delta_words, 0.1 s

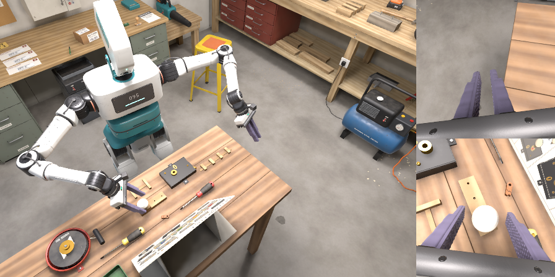R -293 1149 592, 51 85 9, 18 0 -98, 76. L 255 1121 949, 50 82 -29, -50 0 -86, 18. Base. Camera 2103, 0 77 64, 100 0 0

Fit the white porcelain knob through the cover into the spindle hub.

R down 13 tipaway 0 L right 0 B500500500
